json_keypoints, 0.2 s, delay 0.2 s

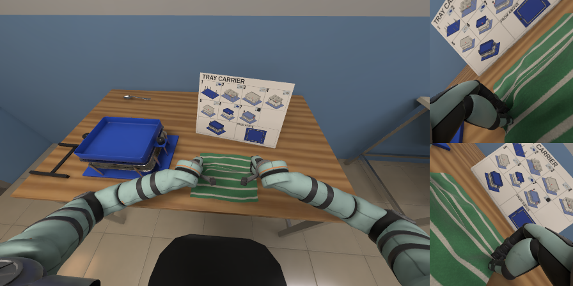R 429 -126 47, 4 0 -100, 100 4 4, 0, tips 13 26 104, 17 37 104, 5 37 105. L 426 96 20, 2 0 -100, -100 -3 -2, 0, tips 12 -30 106, 17 -41 105, 1 -41 106. Base. Head 4 44. Camera 139 6 582, 62 5 -78, 7 -100 -1
{"right": {"points": [424.7, -125.6, 166.9, 419.2, -126.2, 46.6, 439.1, -125.4, 47.4], "thumb": [12.6, 25.6, 104.0], "index": [17.3, 37.0, 103.7], "middle": [5.4, 37.2, 105.1]}, "left": {"points": [423.8, 96.2, 140.2, 415.7, 95.6, 20.1, 435.7, 96.3, 20.4], "thumb": [11.9, -30.0, 105.5], "index": [17.1, -41.2, 105.1], "middle": [1.4, -41.0, 106.1]}, "base": [0.0, 0.0, 0.000], "head": [0.071, 0.769]}

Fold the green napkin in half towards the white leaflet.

{"right": {"points": [424.5, -125.7, 167.0, 418.9, -126.3, 46.7, 438.9, -125.5, 47.5], "thumb": [14.5, 43.0, 98.3], "index": [15.9, 26.5, 98.3], "middle": [4.1, 31.1, 101.5]}, "left": {"points": [426.5, 96.0, 161.2, 416.4, 95.4, 41.2, 436.4, 96.1, 41.2], "thumb": [14.9, -53.0, 96.5], "index": [16.2, -26.3, 97.9], "middle": [3.8, -32.9, 101.6]}, "head": [0.068, 0.769]}
